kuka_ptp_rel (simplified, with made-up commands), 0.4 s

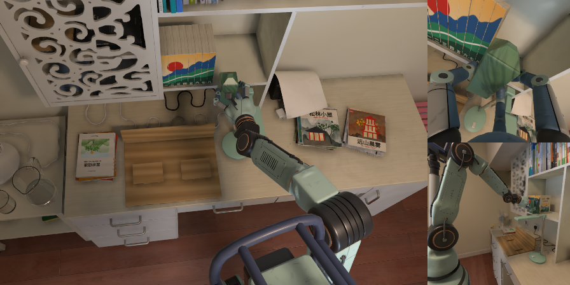R joints -5 4 116 40 -26 58, 613 -15 437, 93 -19 -31, -20 -98 0, 47, tips 0 -47 147, 15 17 143, -20 16 143. Torso joints 254. Base. Camera 33 375 1457, 38 -23 -90, -37 -92 8

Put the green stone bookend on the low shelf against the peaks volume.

PTP_REL {A1 1.54, A2 5.34, A3 -6.23, A4 -0.99, A5 1.41, A6 -0.73}
GRIP(32.4)
